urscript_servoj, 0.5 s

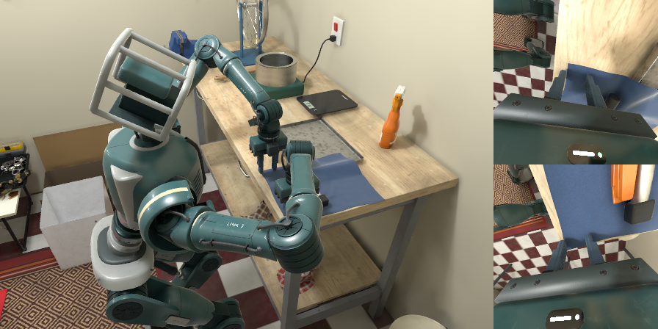R joints 123 51 -109 121 -69 86 -24, 371 -194 908, 1 -1 -100, 100 -1 1, 36. L joints 132 15 -118 106 -52 68 -17, 379 26 906, -1 0 -100, 100 0 -1, 36. Torso joints 244. Base. Camera 0 -842 1647, 26 75 -61, 94 -34 -1
servoj([2.1522, 0.8895, -1.9064, 2.1084, -1.2063, 1.5067, -0.4202]) # right
rq_move(172) # right
servoj([2.3012, 0.2612, -2.0674, 1.8492, -0.9118, 1.1887, -0.2977]) # left
rq_move(171) # left
set_torso([0.244])
set_base([0.000, 0.000, 0.0000])

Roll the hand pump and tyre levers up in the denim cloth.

servoj([2.1199, 0.8838, -1.9197, 2.1119, -1.2424, 1.4777, -0.4132]) # right
servoj([2.2757, 0.2550, -2.0854, 1.8506, -0.9383, 1.1623, -0.2934]) # left
